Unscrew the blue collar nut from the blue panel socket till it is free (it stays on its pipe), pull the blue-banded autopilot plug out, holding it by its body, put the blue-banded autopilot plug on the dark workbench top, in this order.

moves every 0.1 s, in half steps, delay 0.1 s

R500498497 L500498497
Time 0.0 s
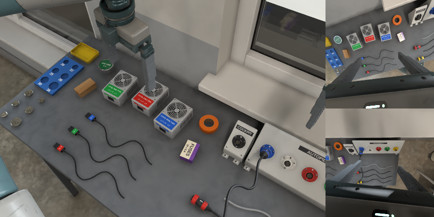C555 R579641324500600500571500430128e608603249 L471647381500600500571500430128e394574343

B499504500
B497514500
B494527499
B491540498
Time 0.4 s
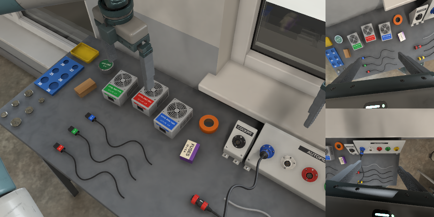C555 R576641326500600500571500429128e603602252 L467647383499600500571501429128e390574346

B488551498
B487558499
B486560499
B487558498
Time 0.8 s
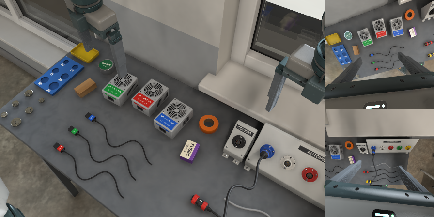C555 R555641339500600500571500429128e584602264 L447647396500600500571500429128e371574358

B488553498
L504494493 B490545499
B492534500
B496520500
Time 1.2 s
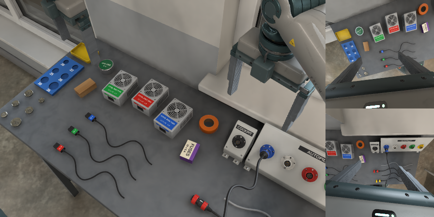C555 R539641349500600500570500429128e568603273 L431647407500600500570500429128e355573369

hold
hold
hold
hold
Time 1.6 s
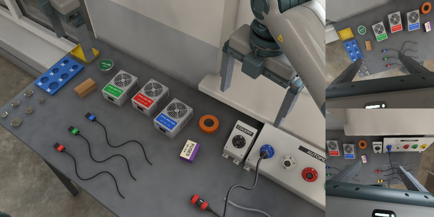C555 R539641350500600500570500429128e566603274 L431647407499600500570500429128e354573370

hold
hold
hold
hold
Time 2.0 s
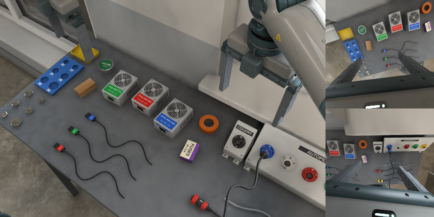C555 R538641350500600500570500429128e566602275 L430647408500600500570500429128e353574370

R506502489503504503496
R510508482506508506486e524502473
R520518469511516514500e550502443
R532528458517522520490e569512419
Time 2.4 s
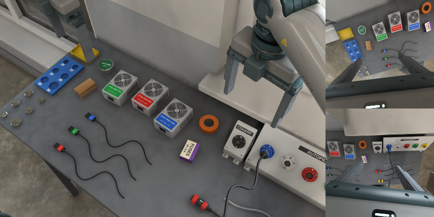C555 R539643348498600502568503426114e569603271 L430647408500600500570500429128e354574370

R540536450521528524500e582536398
R543542447522530529489
R540544450522532529500
R537546452522532529489
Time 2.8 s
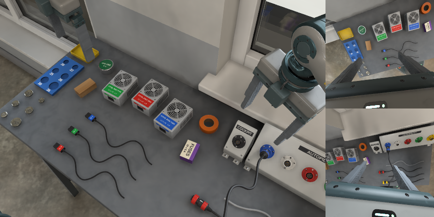C555 R546649340485598516553522418093e583610253 L430647408500600500570500429128e353574370

R536548457522532529500
R534550461522532529489
R534552464522532529500
R532552469524532527489
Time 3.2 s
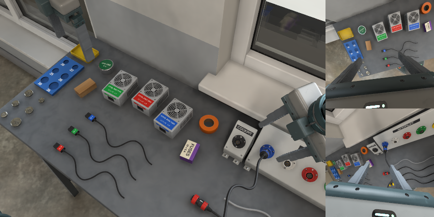C555 R552658334475591532532539414071e591623235 L430647408500600500570500429128e353574370

R529554475524532527500
R527554479525532529492
R524556485524532530500
R521556490524532530500
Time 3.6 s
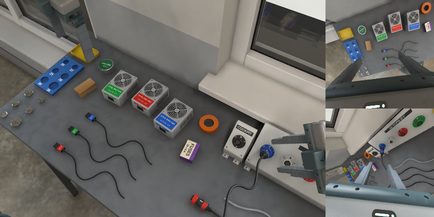C555 R556667331469581550509555417052e594636217 L430647408500600500570500429128e353574370

R520558497522532529500
R517556503524532527500
R513556510524532527500 L499498499
R508556517524532527500
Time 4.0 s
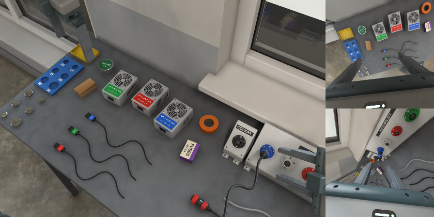C555 R559677331468569565485565425052e592648205 L430647408500600500570500429128e353574370

R505556523524532527500
R502556531524532527500
R500554537524532527500
R495550541522530526500
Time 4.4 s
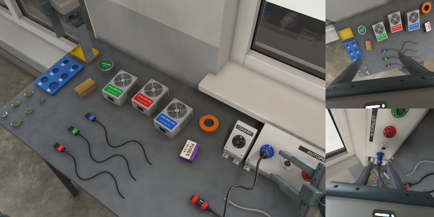C555 R560686336471554579462569439052e588660199 L430647408500600500570500429128e353574370

R494540537518524521500e475560500
R494528528514518514500e480544505
hold
hold
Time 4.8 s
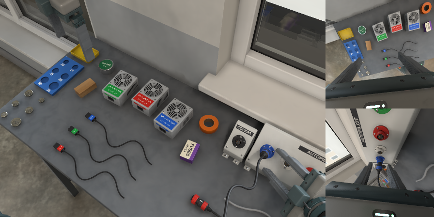C555 R559692342476544586449570450052e585669199 L430647408500600500570500429128e353574370

R499500499501502501500
R499498499
hold
hold
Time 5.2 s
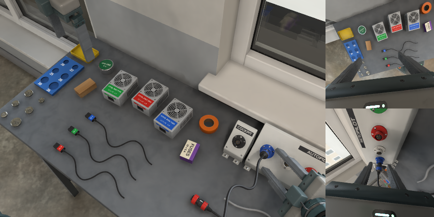C555 R559692342477544587448570451052e584669199 L430647408500600500570500429128e353574370

R497500503
R497502508500500500495
R494508520
R490512530500500500493
R487516535
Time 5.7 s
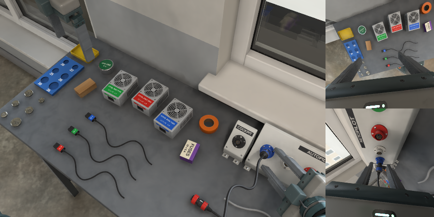C555 R559693344476544587448570451043e584670202 L430647408500600500570500429128e353574370

R488516537
R490512530
R493508521
R494504511
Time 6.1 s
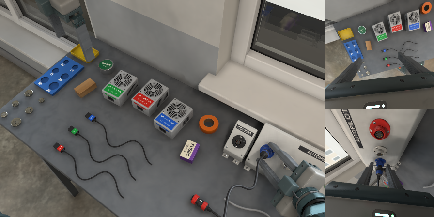C555 R557696350476544587448570450044e583673208 L430647408500600500570500429128e353574370

hold
hold
R500498497501500499460
R500498497501500499460
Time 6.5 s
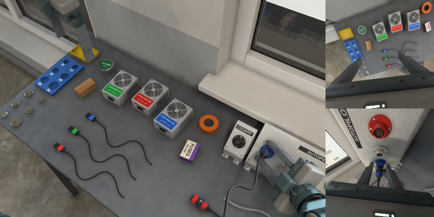C555 R557696351476544587448570451044e582673208 L430647408500600500570500429128e353574370

R500498497500500500465
R501496499500500500500
hold
R500496497497494494500
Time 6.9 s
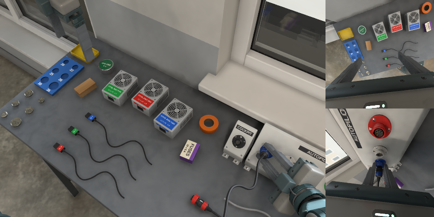C555 R556696351476544586448570450026e582673208 L430647408500600500570500429128e353574370

R500496497494488489500
R500498497488478481500
R499498496485470476500
R499498496481466471500
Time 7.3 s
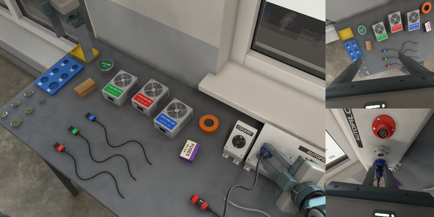C555 R556697351473549582457570444026e585668212 L430647408500600500570500429128e353574370

R499498496481464469500
R500498494481462469500
R501498496481462469500
R501498496479462470500
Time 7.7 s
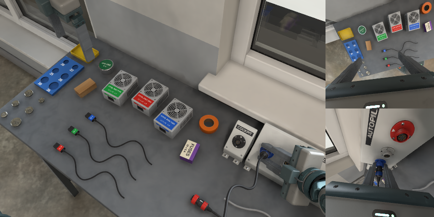C555 R556697351466564569482568429026e587659220 L430647408500600500570500429128e353574370

R501498496481464469500
R501498496481464469500
R501498496482464470500
R501498496479464470500
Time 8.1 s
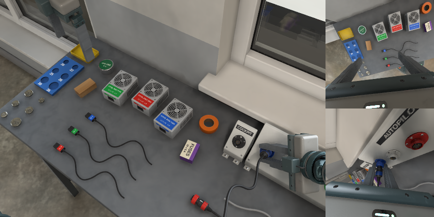C555 R556697350465577553509559420026e588651231 L430647408500600500570500429128e353574370

R501498496479464470500
R501498496481462469500
R503496497482462470500
R503496497482462470500
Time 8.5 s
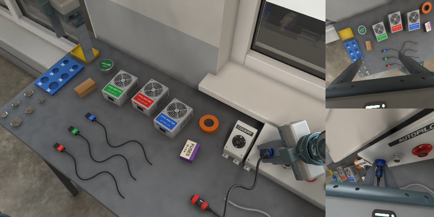C555 R556698349470588536535545418026e586643242 L430647408500600500570500429128e353574370

R504496496481464471500
R504496496481464469500
R503496497481464469500
R503496497481462469500
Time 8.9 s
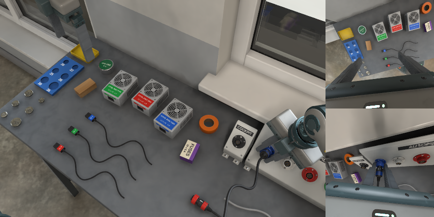C555 R557698349480596519558527423026e582636253 L430647408500600500570500429128e353574370

R503496497481462471500
R503496497481462471500
R504496499482464470500
R504496499481462469500
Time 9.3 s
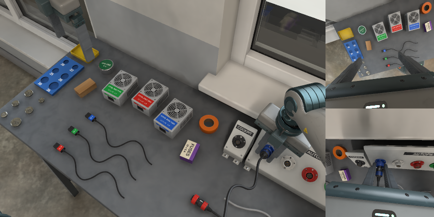C555 R557698348494600504576507435026e577631263 L430647408500600500570500429128e353574370

R504494499481462469500
R504494499481462469500
R504494499481462471500
R504494499481462471500
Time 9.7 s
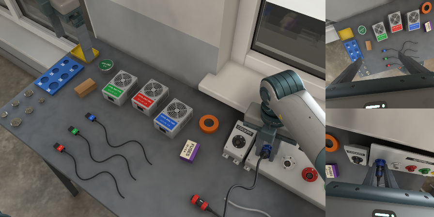C555 R558698348511599492587486453026e571626272 L430647408500600500570500429128e354574370

R504494499481462471500
R504494499482462470500
R503494500482462470500
R503494500479462470500
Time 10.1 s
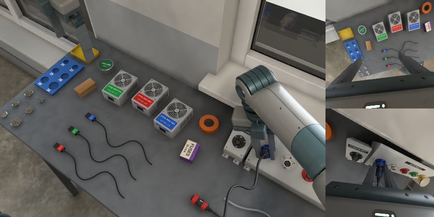C555 R558698348530594485591467474026e565623279 L430647408500600500570500429128e353574370

R503494500479462470500
R503494500479462470500e456470538
R503494500481462471500e454462539
R503494500481462471500
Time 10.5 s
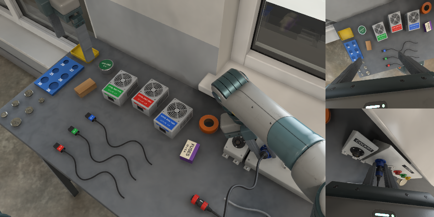C555 R559698348549585482587450498026e558619285 L430647408500600500570500429128e354574370

R501494501481462471500e456468532
R501494501479462470500e450464532
R501494501479462470500
R501494501479462470500
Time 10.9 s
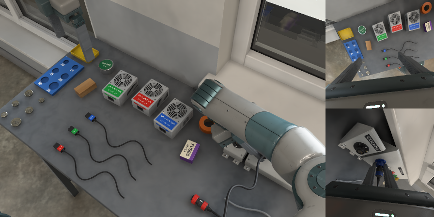C555 R559697348566573484575437522026e551613290 L430647408500600500570500429128e354574370

R501494501479462470500
R501494501478462471500
R501494501479462473500
R500494503482468476500
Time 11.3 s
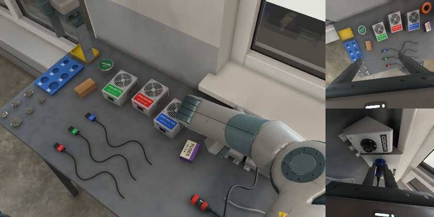C555 R560697348580559491557430544026e545612294 L430647408500600500570500429128e354574370

R500494503486474480500
R499496501492484489500
R499496501
hold
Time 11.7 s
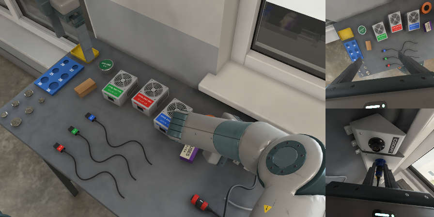C555 R560696348586550498543429556026e543611295 L430647408500600500570500429128e354574370

hold
R499496499504504504516
R499498499507510510500
R497500497512520519500
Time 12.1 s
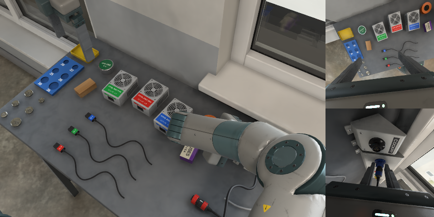C555 R560696348586552497545429555042e543611295 L430647408500600500570500429128e354574370

R499502496517528526500
R499502496519534529500
R499500496521536530500
R497500494521538530500
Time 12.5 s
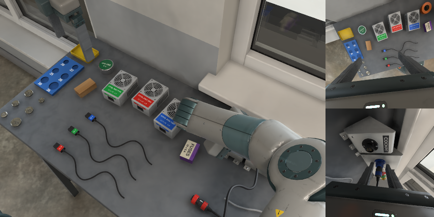C555 R559697348576564489563432538042e547611292 L430647408500600500570500429128e354574370

R499500496521538530500
R497500497522538531500
R497500497522536531500
R496500496522536529500
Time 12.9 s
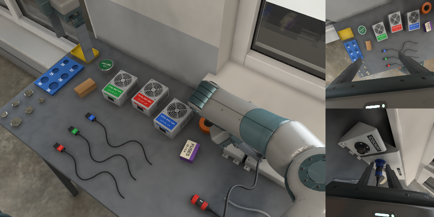C555 R559697348560578483580441515042e553612288 L430647408500600500570500429128e354574370

R497500497522536529500
R497502497521536530500
R496500499522536531500
R497500497521536530500
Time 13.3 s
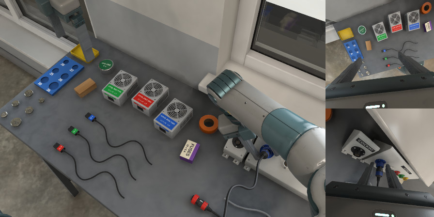C555 R559697348543589483589455491042e559614283 L430647408500600500570500429128e354574370

R496500499521536530500
R497500497521538530500
R497500497522538531500
R496498499522538531500
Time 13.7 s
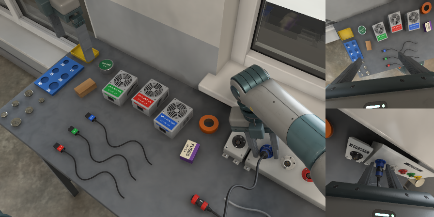C555 R558698348524596487590473467042e566616277 L430647408500600500570500429128e353574370

R496498499522536531500
R497498500521536530500
R496498499521536530500
R497498500521536530500
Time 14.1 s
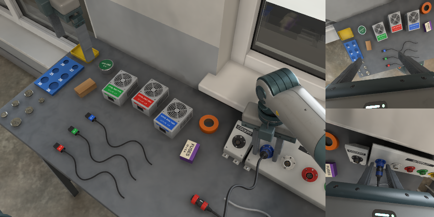C555 R557698348506600496584493447042e573619269 L430647408500600500570500429128e353574370

R497498500521536530500
R497498500521536530500
R497498500522538531500
R499498499522538531500
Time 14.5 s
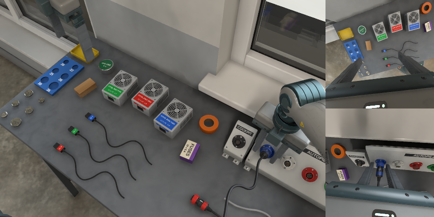C555 R557698349489599509571514431042e580624259 L430647408500600500570500429128e353574370

R497498500522536531500
R497496500521536530500
R497496500521536530500
R497496500521538530500
